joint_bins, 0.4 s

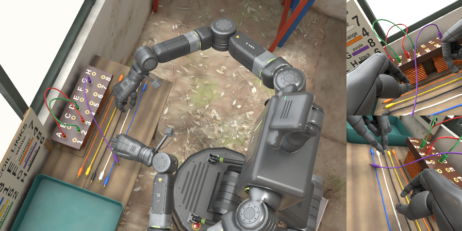R joints 70 36 -72 83 93 -52 -8, 537 -64 91, -19 24 -95, 64 77 7, 6, tips 15 32 125, 16 62 125, 6 44 74, -10 40 66, -21 39 60. L joints 53 39 -69 122 -2 -72 84, 515 74 133, 47 -22 -85, -88 -4 -48, 0, tips 15 -41 125, 16 -53 126, 7 -44 74, -10 -40 66, -22 -39 59. Torso joints 257. Base. Camera 341 439 1509, 1 -35 -94, -94 -32 10

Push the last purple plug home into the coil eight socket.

137 80 113 100 109 134 172 14 128 128 128 128 128 128 128 128 128 128 128 128 128 128 128 103 139 141 136 122 118 177 0 129 126 128 129 130 128 128 128 124 128 127 124 128 128 126 128 128 128 128
